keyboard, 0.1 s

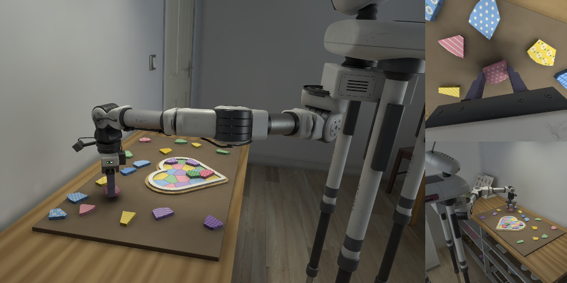R -275 465 845, 1 100 -1, -33 1 94, 49. Base. Camera 1332, 2 33 94, 100 -7 0

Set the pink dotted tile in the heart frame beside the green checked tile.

> d11 r7 w8 x6
